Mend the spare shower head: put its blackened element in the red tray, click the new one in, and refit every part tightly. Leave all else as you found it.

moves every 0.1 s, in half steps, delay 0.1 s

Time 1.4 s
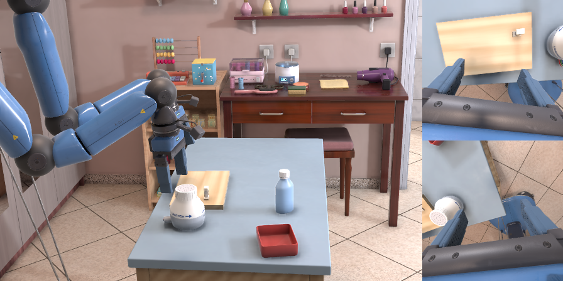C519 R471649610507600504469506405094e395618586 L471667718529596494464505407094e386628684

hold
B501503500
B502511500
B504522500
B506533500
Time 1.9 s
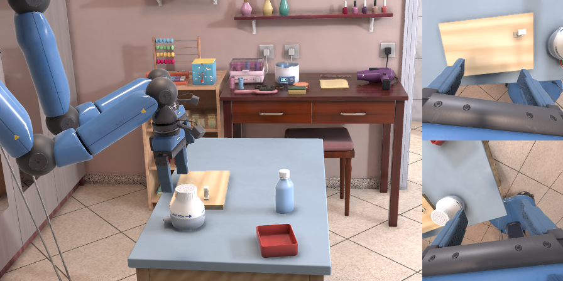C519 R472649613508600504469506405094e397618590 L472666721529596494464506407094e387628689

B508543500
B510550500
B511554500
B511556500
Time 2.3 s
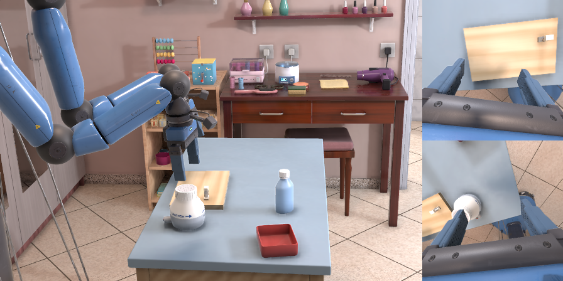C519 R480649631508600504469506405094e403618604 L480667740529596494464505407094e393628703

B510556499
B510554499
B509549500
B508543500
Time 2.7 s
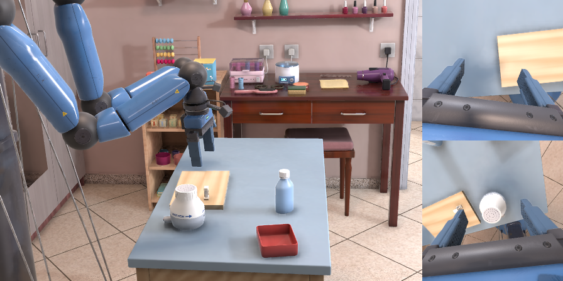C519 R490649657507600504469506405094e414618632 L490667765529596494463505407094e405628731

B507535500
B505526500
B503515500
hold
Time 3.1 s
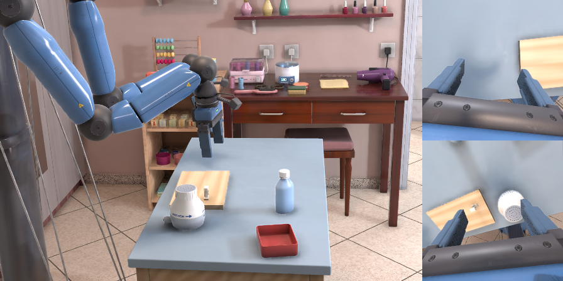C519 R496649669507600503469505405094e419618644 L495668777529596493463504407094e410628743

hold
hold
hold
hold
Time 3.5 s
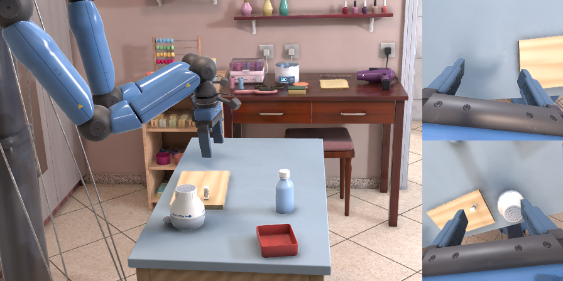C519 R495649667508600504469506405094e419618644 L494667776529596494463505407094e410628742

R502500506
hold
hold
hold
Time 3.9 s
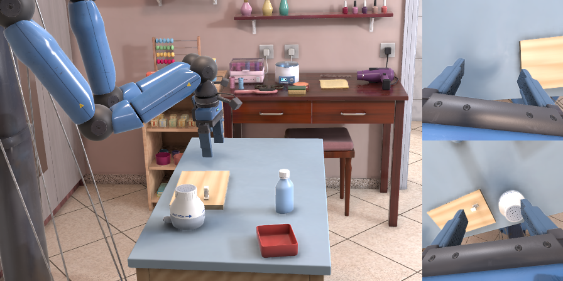C519 R495649668507600504469506405094e419618644 L495667777529596493463505407094e410628742

hold
R492506496502540503488 L491502479498508497460
R485514497505582503500 L482506458493516495460
R482518496505596503500 L472510433488524492460
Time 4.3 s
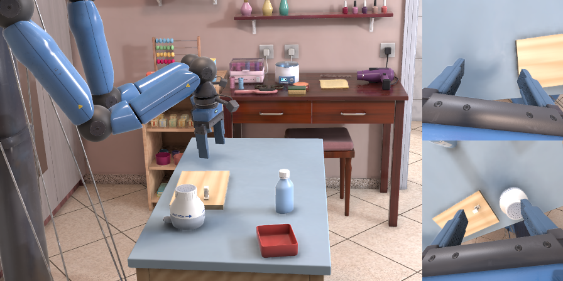C519 R494650667507600504449507414094e419618644 L494668773530595491460504409094e408629742

R482518496505596506500 L463512412484532487500
R482516494507596505500 L459512403485534484460
R481516492505596503500 L459512400485534481472
R482516494504596505500 L459512400484534480500
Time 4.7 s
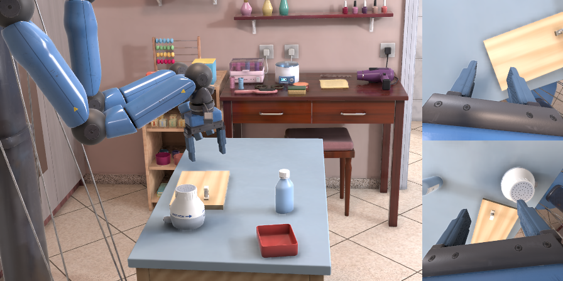C519 R490654667506600503405507470082e415620642 L486670754535590474440500420054e396629735

R485516497504590505500 L467510419488528484500
R489510499502554503500 L485506461494514492500
R496502501501518502500
R501500502
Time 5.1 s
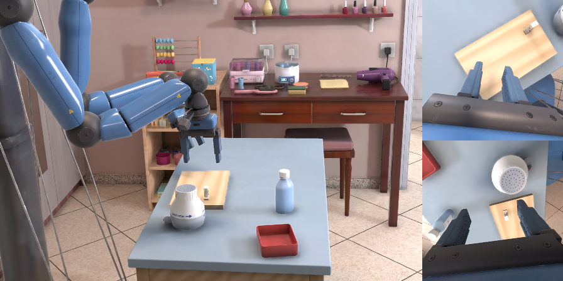C519 R487657666505600503403504522082e412622642 L480672741538584462428501431036e385628730

hold
hold
hold
hold
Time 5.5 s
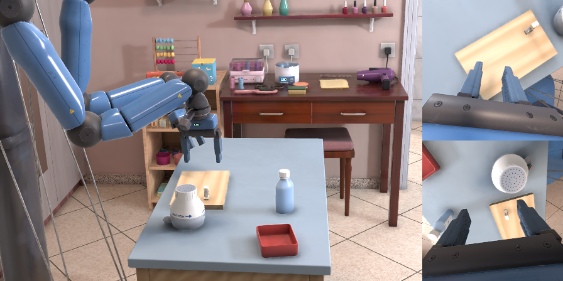C519 R487657666505600503403504522082e412622642 L480672741538584462428501431036e385628730

hold
R493506498501542502500 L502502480498506494500
R486514496502582503500 L506508457494512489500
R483518495502594503500 L509514431492520483500
